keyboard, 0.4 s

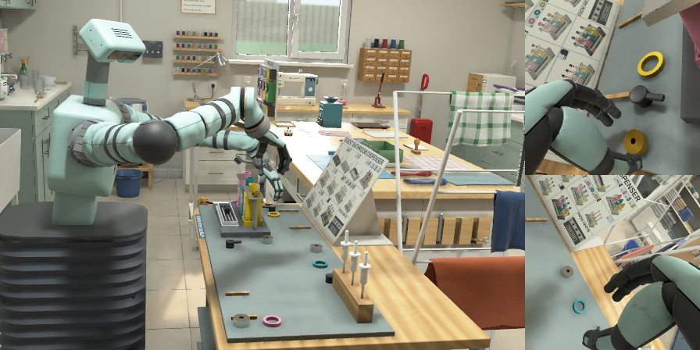R 39 356 1501, 0 100 0, 87 0 50, 45, tips 13 10 104, 20 68 105, 5 68 105. L 51 580 2061, 0 100 0, -81 0 59, 44, tips 13 -11 104, 20 -68 105, 6 -68 105. Base. Camera 631, 1 24 97, 100 -5 0

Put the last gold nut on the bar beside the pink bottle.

R> x1 L> a1 f7 x3 thumb 0 -2 0 index 0 3 0 middle 0 3 0
